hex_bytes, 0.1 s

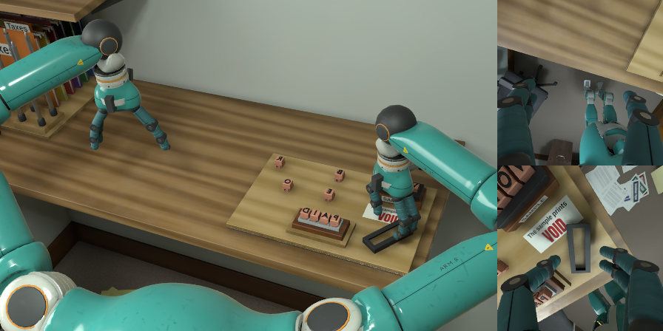R 202 920 908, 0 100 -2, 49 -2 -87, 58, tips 0 -38 145, 12 37 146, -12 37 146. L -313 761 1022, 0 100 0, 98 0 -20, 126, tips 0 75 145, 12 -74 147, -12 -74 147. Camera 1867, -6 64 77, 100 9 0

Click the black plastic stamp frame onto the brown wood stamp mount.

7FA7FB85480380E80D8D880081B8008007DC8038007DC806800800800800800800000800800800800800800800800800
